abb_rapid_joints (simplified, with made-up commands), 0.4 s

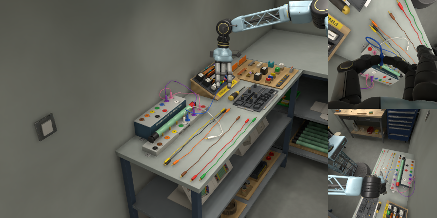R joints 56 64 65 78 134 -71 62, 801 -251 219, 2 20 -98, -58 80 15, 4, tips 0 -16 159, 30 99 175, 0 11 160, -30 102 174. Torso joints 604. Base. Camera 141 1331 1099, 46 -71 -52, -86 -51 -7
MoveAbsJ [56.1,64.3,65.2,77.6,133.6,-71.1,62.3], v10, fine, tool0;
g_MoveTo 3.5;
Set_thumb [0.0,-15.9,159.1];
Set_index [30.3,99.4,175.0];
Set_middle [0.0,11.0,160.2];
Set_ring [-30.3,102.3,173.8];
Set_torso [604.1];
Set_base [0.0,0.0,0.0];

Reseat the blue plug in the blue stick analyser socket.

MoveAbsJ [55.1,67.3,71.0,66.8,127.6,-76.3,27.3], v300, fine, tool0;
g_MoveTo 0.0;
Set_thumb [0.0,3.5,145.2];
Set_index [30.3,100.0,174.5];
Set_middle [0.0,-17.6,139.3];
Set_ring [-30.3,108.1,169.8];
Set_base [-0.1,0.0,0.0];
